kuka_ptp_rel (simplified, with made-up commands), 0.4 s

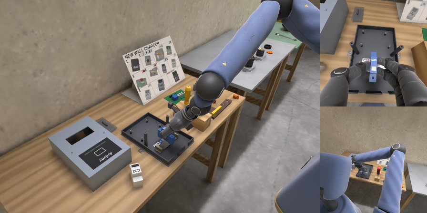R joints 115 -15 -107 109 -67 -17 -80, 593 357 93, 51 20 -84, 41 -91 3, 11, tips 0 -18 175, 15 16 177, -15 16 177. Torso joints 617. Base. Camera -64 713 790, 72 -35 -60, -42 -91 2

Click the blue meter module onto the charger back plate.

PTP_REL {A1 -1.60, A2 -0.66, A3 -1.63, A4 -0.26, A5 0.68, A6 -1.80, A7 0.15}
GRIP(0.0)
